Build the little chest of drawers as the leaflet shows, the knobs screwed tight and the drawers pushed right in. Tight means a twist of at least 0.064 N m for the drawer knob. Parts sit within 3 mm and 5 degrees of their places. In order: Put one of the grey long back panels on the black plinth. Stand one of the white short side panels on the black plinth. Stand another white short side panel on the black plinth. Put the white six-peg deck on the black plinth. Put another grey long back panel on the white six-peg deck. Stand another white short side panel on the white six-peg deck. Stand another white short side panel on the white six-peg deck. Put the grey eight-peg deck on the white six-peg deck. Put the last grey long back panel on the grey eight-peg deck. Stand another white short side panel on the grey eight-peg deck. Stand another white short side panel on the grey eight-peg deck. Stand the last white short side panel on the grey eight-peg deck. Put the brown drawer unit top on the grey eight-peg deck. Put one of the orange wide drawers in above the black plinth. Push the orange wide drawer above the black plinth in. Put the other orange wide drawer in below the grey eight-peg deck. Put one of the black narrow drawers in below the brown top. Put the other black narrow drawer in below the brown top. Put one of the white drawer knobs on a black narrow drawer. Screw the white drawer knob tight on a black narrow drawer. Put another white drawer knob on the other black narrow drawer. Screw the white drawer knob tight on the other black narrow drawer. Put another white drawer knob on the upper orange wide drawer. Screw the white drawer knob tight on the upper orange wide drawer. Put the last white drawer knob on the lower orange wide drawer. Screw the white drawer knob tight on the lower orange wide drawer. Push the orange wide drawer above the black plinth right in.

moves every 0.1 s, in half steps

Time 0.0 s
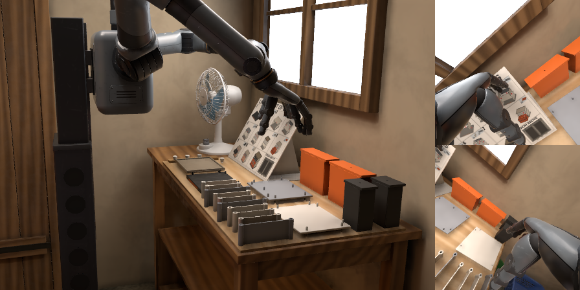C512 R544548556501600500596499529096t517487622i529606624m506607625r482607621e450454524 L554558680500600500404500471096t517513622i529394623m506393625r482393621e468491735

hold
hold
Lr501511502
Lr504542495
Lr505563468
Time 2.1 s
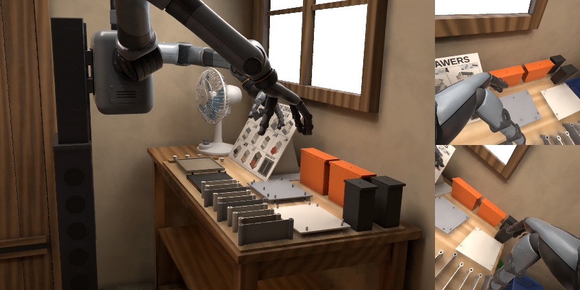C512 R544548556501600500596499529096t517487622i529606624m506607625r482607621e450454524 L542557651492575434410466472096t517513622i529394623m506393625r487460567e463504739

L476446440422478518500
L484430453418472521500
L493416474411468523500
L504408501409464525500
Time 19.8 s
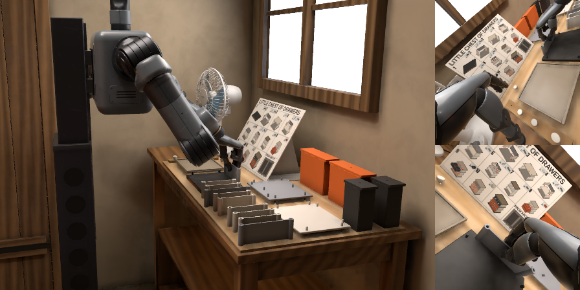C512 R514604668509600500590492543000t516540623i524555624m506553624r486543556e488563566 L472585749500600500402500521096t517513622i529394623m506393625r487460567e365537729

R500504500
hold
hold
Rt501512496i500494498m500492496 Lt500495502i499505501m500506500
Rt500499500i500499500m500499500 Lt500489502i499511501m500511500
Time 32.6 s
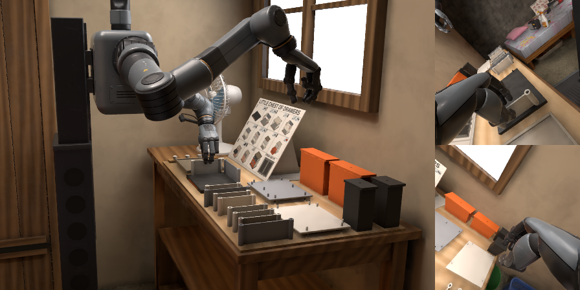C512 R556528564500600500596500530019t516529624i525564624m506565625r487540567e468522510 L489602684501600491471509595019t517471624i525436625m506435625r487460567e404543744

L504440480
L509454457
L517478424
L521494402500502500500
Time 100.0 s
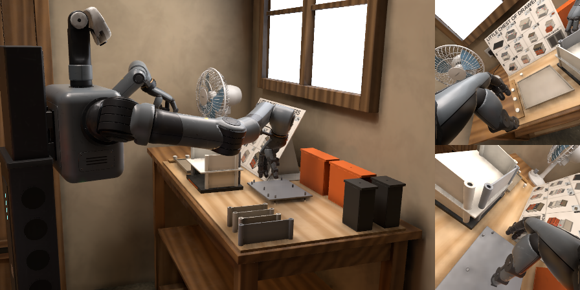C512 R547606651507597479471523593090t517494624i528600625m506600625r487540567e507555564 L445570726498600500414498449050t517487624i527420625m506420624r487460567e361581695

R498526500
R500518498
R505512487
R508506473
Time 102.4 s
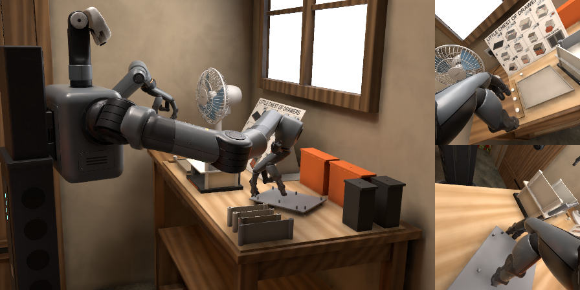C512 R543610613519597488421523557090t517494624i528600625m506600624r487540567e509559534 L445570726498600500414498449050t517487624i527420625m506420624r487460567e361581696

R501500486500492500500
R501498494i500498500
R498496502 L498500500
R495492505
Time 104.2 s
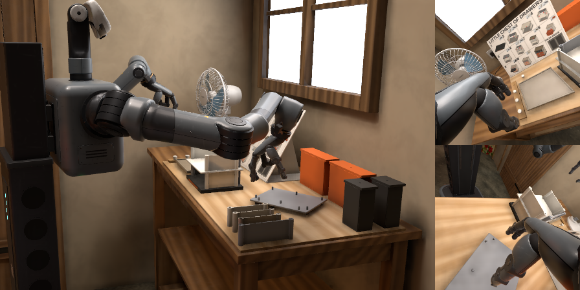C512 R542595613519597488420523555090t517494624i528600625m506600624r487540567e509549533 L445563726498600500414498449050t517487624i527420625m506420624r487460567e362575696

R500450498e500456500 L500450498e503454503
R500452498e500456502 L500454500e502456502
R500460500e500458502 L500460500e500460500
R500462500e500460502 L500462500e498460500
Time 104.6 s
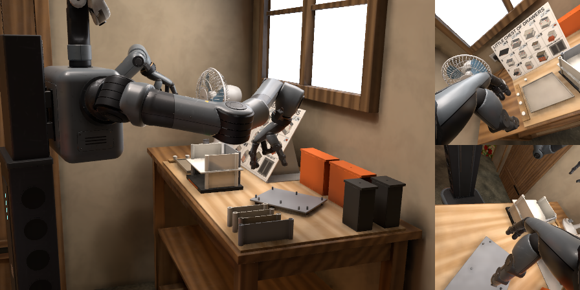C512 R542584612519597488420523555090t517494624i528600625m506600624r487540567e509539532 L445553726498600500414498449050t517487624i527420625m506420624r487460567e362565696

R500460500e500460502 L500460500e498458500
R500458500e500458502 L500458500e500458500
R498458500e500458502 L500458500e500460500
R500460500e500458500 L500460500e500460500
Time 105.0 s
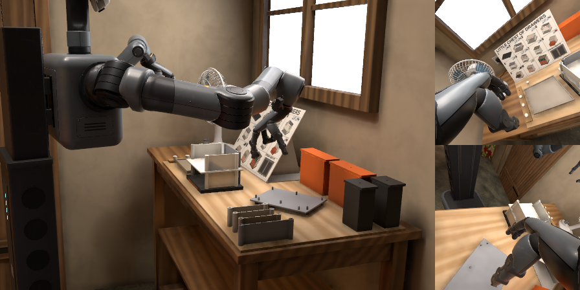C512 R542576612519597488420523555090t517494624i528600625m506600624r487540567e509530532 L445545726498600500414498449050t517487624i527420625m506420624r487460567e362556696

R500460500e500458502 L500460500e500460500
R500460500e500458502 L500460500e498460500
R500460500e500460502 L500460500e498460500
R500460498e500460502 L498460500e500460500
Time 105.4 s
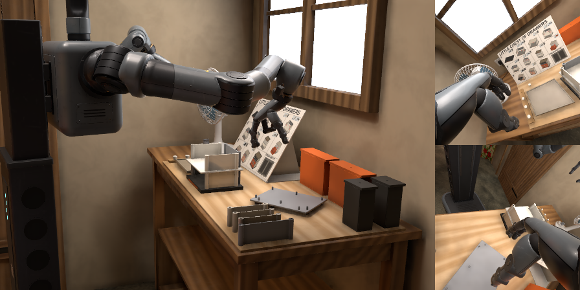C512 R542566612519597488420523555090t517494624i528600625m506600624r487540567e509521532 L445535726498600500414498449050t517487624i527420625m506420624r487460567e362547696

R500464500e500460500 L498464500e498462498
R498476500e500468500 L500476498e495470495
R498488500 L500490498e497484495
R500498500 L500496500
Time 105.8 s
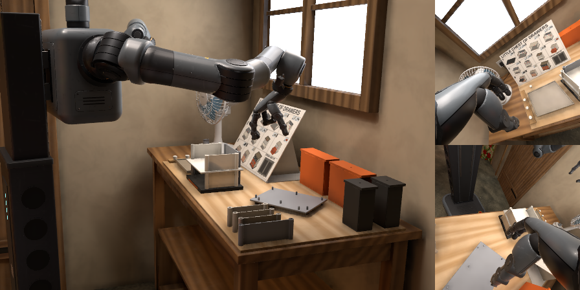C512 R542561612519597488420523555090t517494624i528600625m506600624r487540567e509515532 L445530725498600500414498449050t517487624i527420625m506420624r487460567e361541695

hold
hold
hold
L498498500 B500500499
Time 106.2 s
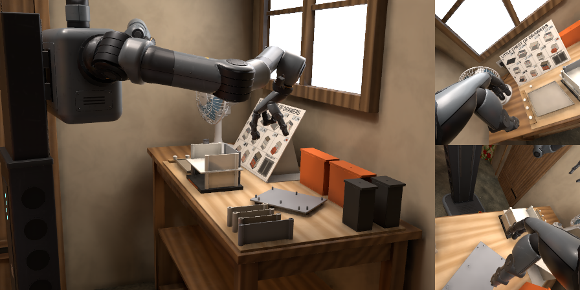C512 R542561612519597488420523555090t517494624i528600625m506600624r487540567e509515532 L445530726498600500414498449050t517487624i527420625m506420624r487460567e361541695

B501500493
B503500480
L502500498 B506500464
R503502497 L507500497 B508500450
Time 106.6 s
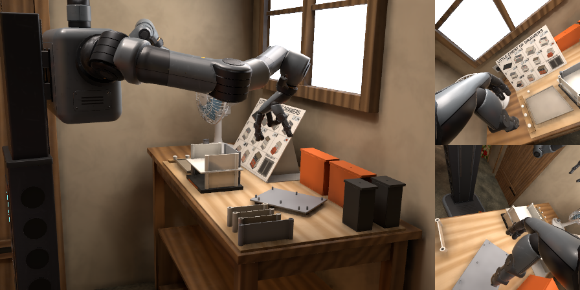C512 R545561602518597486424523561090t517494624i528600625m506600624r487540567e508515527 L457530722498600500410499456050t517487624i527420625m506420624r487460567e369541697

R503502495 B509499440
B510499433
L500498498 B511499431
R498498498 B511499432
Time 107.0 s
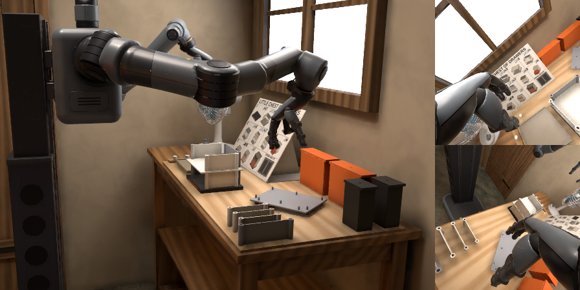C512 R551561572515597483438523575090t517494624i528600625m506600624r487540567e499515506 L490530708498600501403498475050t517487624i527420625m506420624r487460567e397541702

B510499438
R500500500 B508499446
R500498502 B506500458
L495498503 B504500471
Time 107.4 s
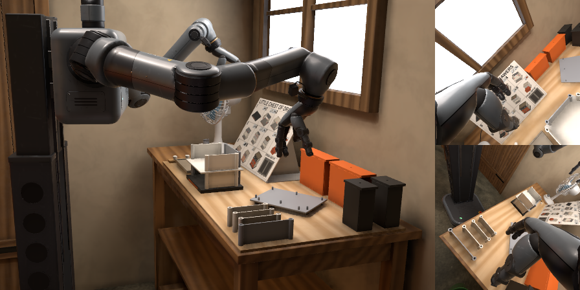C512 R552561551512597481449522583090t517494624i528600625m506600624r487540567e489515491 L510530694498600501401498489050t517487624i527420625m506420624r487460567e421541701

B502500486
R499498506 L495500505
hold
R500500502
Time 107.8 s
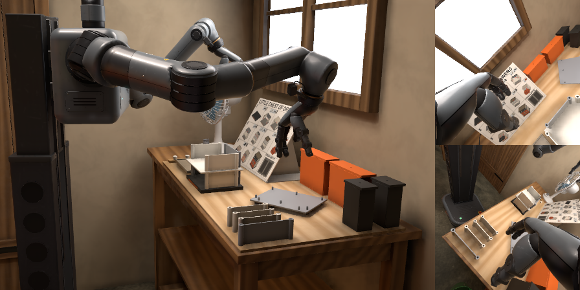C512 R551561548512597481451523584090t517494624i528600625m506600624r487540567e488515489 L512530692498600501400498491050t517487624i527420625m506420624r487460567e424541700

hold
hold
hold
hold
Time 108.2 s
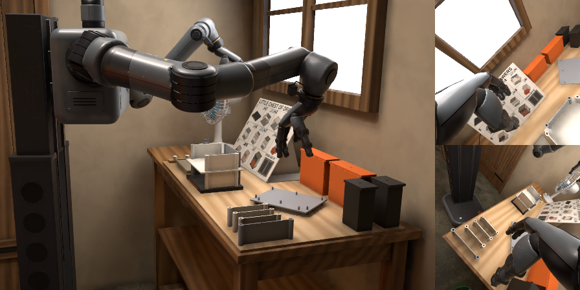C512 R551561548512597481451523584090t517494624i528600625m506600624r487540567e488515490 L512530692498600501400498491050t517487624i527420625m506420624r487460567e424541700

R499496506500510500500t500502500i500499500m500498500 L516520483500504500500
R498492510502520498500t500508500i499493500m500492500 L534542465498510500500
R499490512505528497500t500512500i499488500m500487500 L548558449498514500500
R499488516505532497500t500511500i499489500m500487501 L554564442498516500500
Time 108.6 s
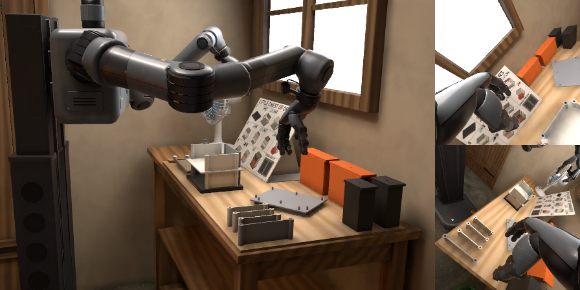C512 R551559550510598481466521592070t517503624i528590625m506589624r487540567e486515488 L520539684498600500400498499050t517487624i527420625m506420624r487460567e426543699

R498486518504536499500t500511500i499489500m500488501 L556570439498516500500
R496488520504536499500t500505500i500496500m500495500 L556570441498516500500
R496488520503536497500t500504500i500496500m500496500 L556570441498516500500
R498488520503536497500t500503500i500497500 L556568441498516500500
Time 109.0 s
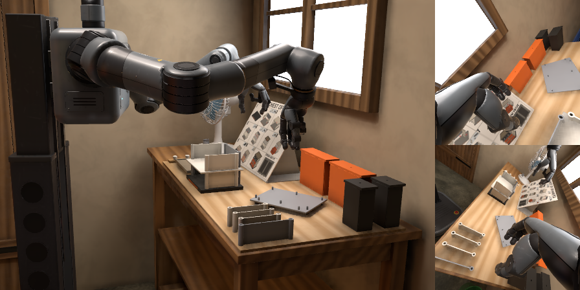C512 R550557554507598481493520598054t517511624i527583625m506581625r487540567e484515485 L532555671497600499401497511050t517487624i527420625m506420624r487460567e432546695

R498490518505536497500t500502500i500499500m500498500 L556570441497516497500
R498492518505536497500t500510499i500495499m500494498r500500498 L556570441497516497500
R496492518505536497500t500501500i500499500m500499500r500501500 L556570439498516500500
R496492518505536497500m500502500r500500501e490496488 L556570439498516500500
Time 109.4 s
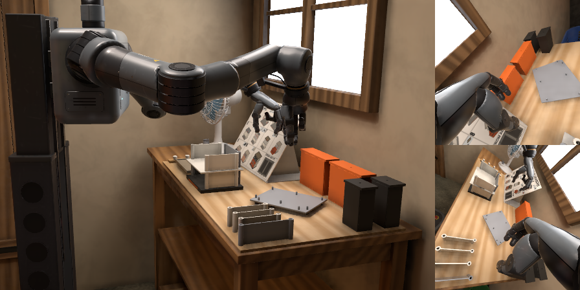C512 R550555558504598483520516597046t517516624i527580625m506578624r487540566e482515482 L544570658496600498403497523050t517487624i527420625m506420624r487460567e441549689

R497494516505536497500i500501500r500500501e490496488 L556570439498518498500
R496496518504536499500e493498492 L556570439497518497500
R496496518504538499500 L558570439497516497500
R498496518505538497500 L558570439498516500500
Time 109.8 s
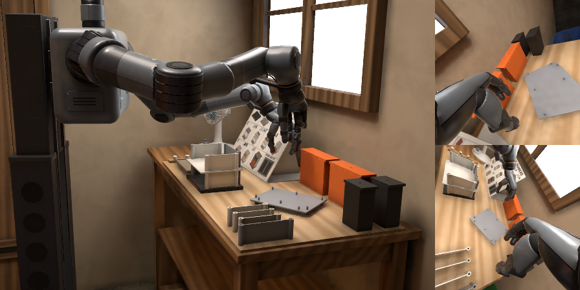C512 R549554562501599485543513589050t517513624i527580625m506580624r487540567e481515481 L555584646496600496406498534050t517487624i527420625m506420624r487460567e451552681

R498498518503536497500 L556568439498516500500
R496498518503536497500 L556568441498516498500
R496498518505536497500 L553566446498514498500
R496500518505536497500 L545562453498512498500
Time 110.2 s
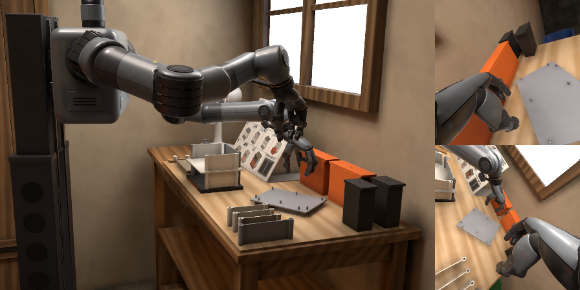C512 R548554566499599488566510574050t517513624i527580625m506580624r487540567e480516481 L567599634495600495411497545050t517487624i527420625m506420624r487460567e463551669

R496500518504536499500 L527554469498508498500
R496500520504536499500 L510544490
R495500521503536497500 L502526500
R495502521503536497500
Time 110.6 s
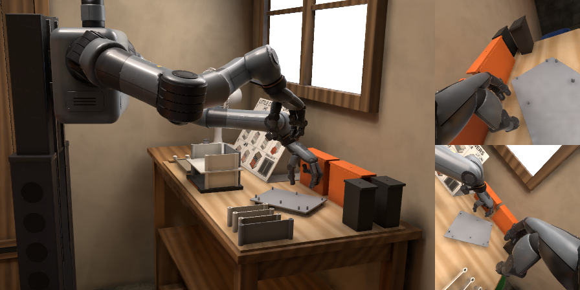C512 R548554570498600491584506554050t517513624i527580625m506580624r487540567e482519483 L571608630495600495413498549050t517487624i527420625m506420624r487460567e467551663

R496504520503536497500
R497506516503536497500
R497508516505536497500e512510521
R496512518504536499500
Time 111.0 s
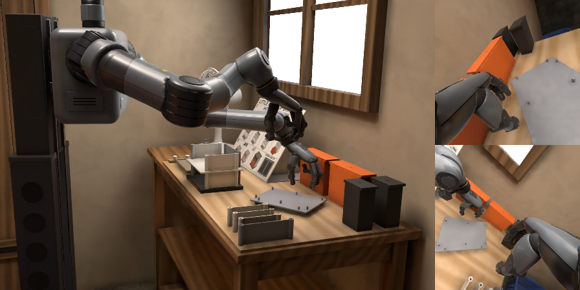C512 R547555574498600495596503529050t517513624i527580625m506580624r487540567e484522488 L571608630496600495413499548050t517487624i527420625m506420624r487460567e466551663

R496514518502536498500
R496518518503536497500
R496522520503536497500
R496528520502536498500 L498500498
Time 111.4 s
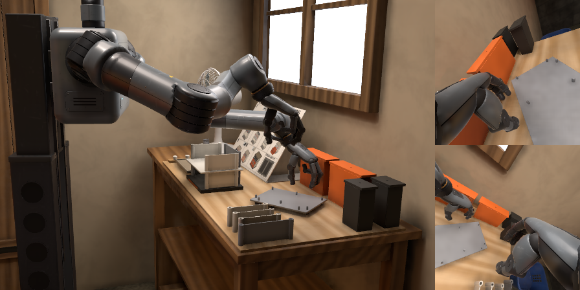C512 R546559578499600498600501502050t517513624i527580625m506580624r487540567e487526495 L571608630496600495413499548050t517487624i527420625m506420624r487460567e466551663

R496536518505536497500
R494546517505536497500 L500500500
R496558518502536498500e504530540
R496570518502536498500e501532541
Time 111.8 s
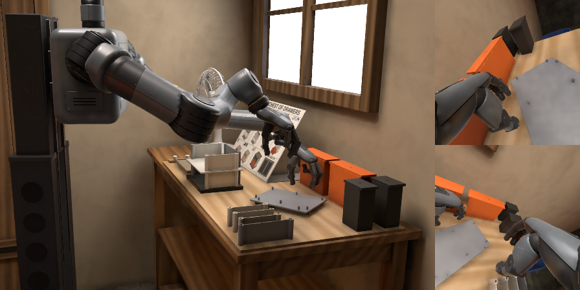C512 R546571582501600501596500471050t517513624i527580625m506580624r487540567e488533503 L570608630496600495413499548050t517487624i527420625m506420624r487460567e466551663

R496578518503536497500e495538542
R496584520503536497500e490542545
R496584520505536497500e489540549
R496582518505536497500
